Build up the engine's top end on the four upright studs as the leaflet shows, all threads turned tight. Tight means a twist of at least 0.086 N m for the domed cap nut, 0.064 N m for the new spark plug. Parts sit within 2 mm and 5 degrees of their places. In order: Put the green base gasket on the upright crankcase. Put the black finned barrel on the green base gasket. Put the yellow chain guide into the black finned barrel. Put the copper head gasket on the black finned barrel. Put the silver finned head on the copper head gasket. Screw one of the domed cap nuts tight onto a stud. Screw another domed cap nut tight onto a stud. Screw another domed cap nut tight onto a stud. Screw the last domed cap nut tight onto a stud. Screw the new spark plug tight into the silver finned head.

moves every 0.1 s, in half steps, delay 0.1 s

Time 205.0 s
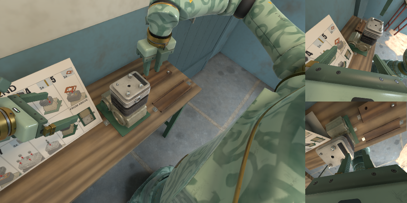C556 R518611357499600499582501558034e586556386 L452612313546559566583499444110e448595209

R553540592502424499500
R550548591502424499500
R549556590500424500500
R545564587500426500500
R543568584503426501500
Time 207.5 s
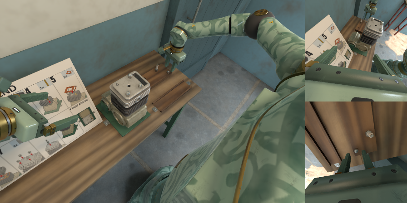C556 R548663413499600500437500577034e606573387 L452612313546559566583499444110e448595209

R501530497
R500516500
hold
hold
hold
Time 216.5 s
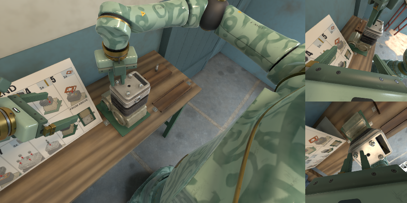C556 R489615342500600500590500543023e555561372 L452612312546559566583499444110e448595209

R502498499500380500500
R502500499500380500500
R499498498500380500500e499486498
R500498500501382502500
R502500499500382500500
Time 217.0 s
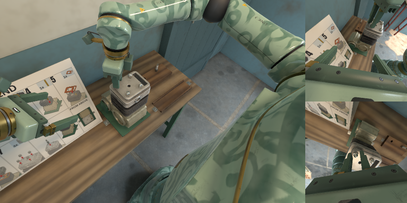C556 R489614342500600499504501600023e555555371 L452612312546559566583499444110e448595209

R502498499500382500500
R500498500500380500500
R500500500498380501500
R500498500498382501500
R503498501500380500500
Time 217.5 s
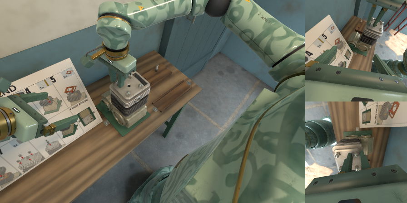C556 R489614342500600499413500550023e555550371 L452612312546559566583499444110e448595209

R502498499501380502500
R502500499500380500500
R500498500500380500500
R500498500500388500500
R502500499500430500500
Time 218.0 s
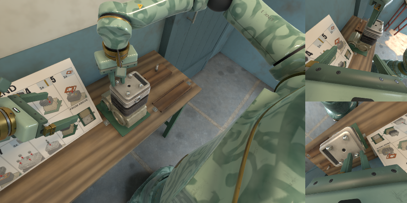C556 R489614342500600500416500446023e554546370 L452612313546559566583499444110e448595209

R502500499500472500500
hold
hold
R500498500500550500484e503514505
R500498500500598500500
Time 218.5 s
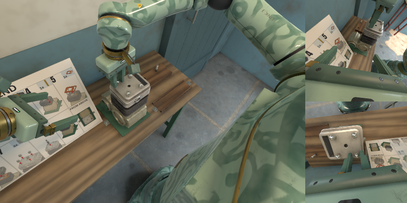C556 R489615342500600499437500422023e554545369 L452612313546559566583499444110e448595209

R502500499500620500500
R503500501500620500500
R503500501500620500500
R503500501500620500500
R503500501499620498500
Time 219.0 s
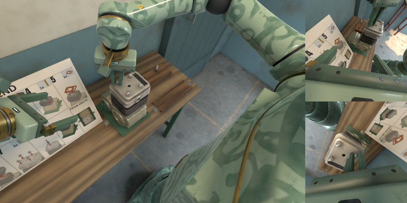C556 R488614342499600499401500510012e555549370 L452612312546559566583499444110e448595209

R503500501499618498500
R503500501500620500500
R503500501500622500500
R503502501499620498500
R503502501499618498500
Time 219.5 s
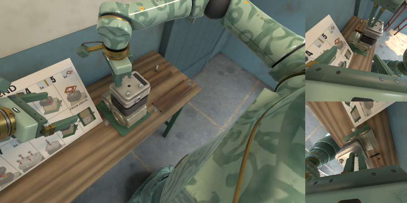C556 R488614342499600499464500593012e555553371 L452612312546559566583499444110e448595209

R503502501499620498500e502526503
R503502501502620499500
R503502501502620499500
R503502501499620498500
R503502501499620498500
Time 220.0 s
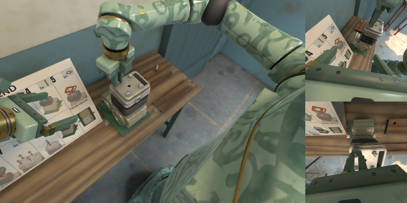C556 R488614342499600500565501576012e555558372 L452612312546559566583499444110e448595209

R503502501499620498500
R503502501500620500500e499532498
R503502501500620500500
R503502501499620498500
R503502501499618498500
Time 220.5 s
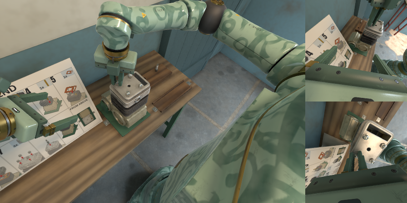C556 R488614342499600499597501476012e555565372 L452612312546559566583499444110e448595209

R503502501499618498500
R503502501500612500500
R503502501500572500500
hold
R503502501499504498500
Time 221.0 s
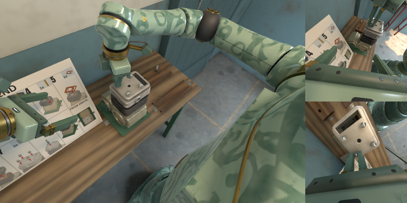C556 R488614342499600499537500407012e555571371 L452612312546559566583499444110e448595209

hold
hold
R500500500500500500500
hold
hold
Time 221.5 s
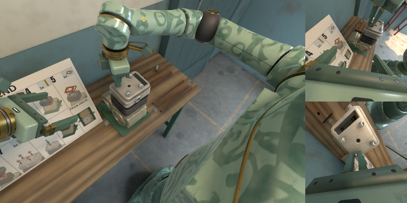C556 R488614342500600499535499406012e555571370 L452612312546559566583499444110e448595209

hold
R503500501500450500511
R503502501500402500500
R503502501500380500500
R502500499501380502500
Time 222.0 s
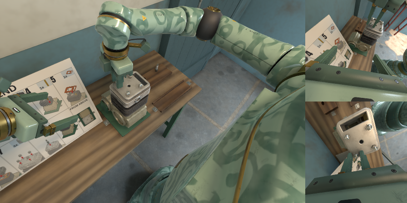C556 R489615342500600499564499423023e555569371 L452612313546559566583499444110e448595209

R502498499501382502500
R502498499500380500500
R500498500500380500500
R500498500501380502500
R500498500501380502500
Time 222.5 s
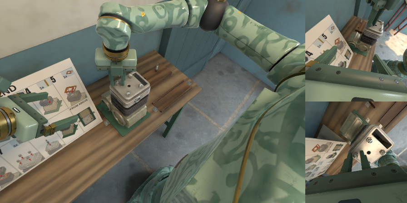C556 R489615342500600499598500522023e555561372 L452612313546559566583499444110e448595209

R502498499500382500500e500484500
R502500499500382500500
R500498500500380500500
R502498499500380500500
R502498499500382500500
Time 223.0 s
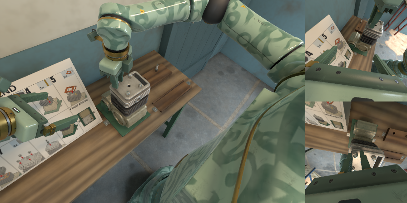C556 R489615342500600500525500597023e555555372 L452612313546559566583499444110e448596209

R502500499498380501500
R500498500498380501500
R500498500500380500500
R500498500501380502500
R502500499500382500500
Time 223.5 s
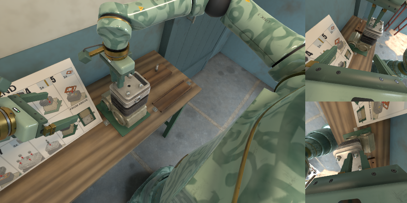C556 R489615342500600499426500567023e555550371 L452612313546559566583499444110e448595209

R503498501500380500500
R502498499500380500500
R500498500500380500500
R499500498500380500500e498494497
R502500499500388500500
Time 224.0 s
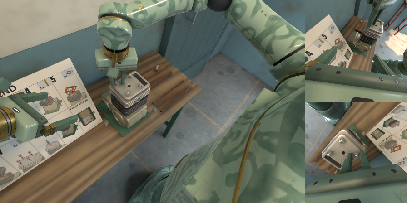C556 R489615342500600500406500466023e554546370 L452612313546559566583499444110e448596209

R502500499500430500500
R500498500500474500500
R500498500
hold
R502500499500508500484
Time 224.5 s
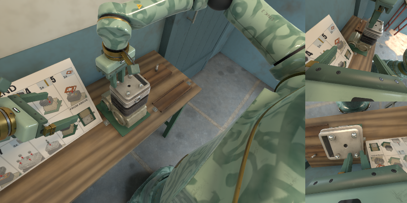C556 R489615342500600500437500422023e554545369 L452612313546559566583499444110e448595209

R502500499500548500500
R500498500500592500500
R501498502500616500500
R501500502500620500500
R503500501500620500500
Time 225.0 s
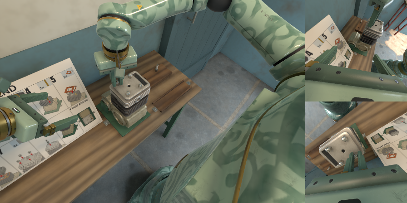C556 R488615341500600499405500467012e554546370 L452612312546559566583499444110e448595209

R503500501500620500500
R504500502500620500500e504520507
R504500502499620498500
R504500502499620498500
R503500501500620500500
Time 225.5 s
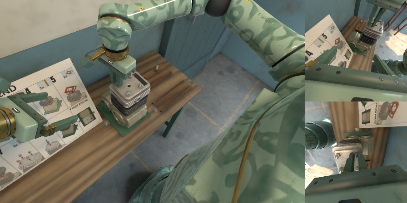C556 R488615342500600499428500569012e555551371 L452612312546559566583499444110e448595209

R503500501500620500500
R503500501499618498500
R503500501499618498500
R503500501499620498500e501526502
R503500501499620498500
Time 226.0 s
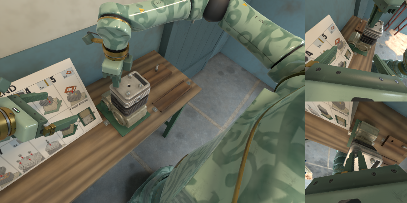C556 R488615342499600499527501596012e555555372 L452612312546559566583499444110e448595209

R503500501499620498500
R503500501500620500500
R503500501500620500500
R503500501499620498500
R503500501499620498500
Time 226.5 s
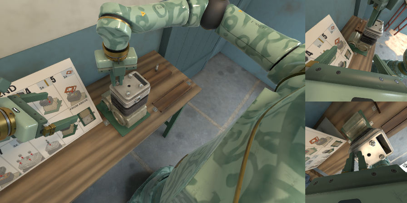C556 R488615342499600499598501520012e555561372 L452612312546559566583499444110e448595209

R502500499499620498500e498532497
R502500499500618500500
R502500499500618500500
R502500499499612498500
R502500499499572498500
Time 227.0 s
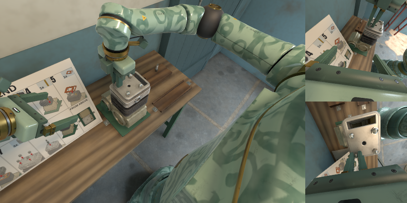C556 R489615342499600500563500422012e555569371 L452612313546559566583499444110e448595209

R502500499500528500500
hold
hold
R503500501500450500511
R503498501500402500500
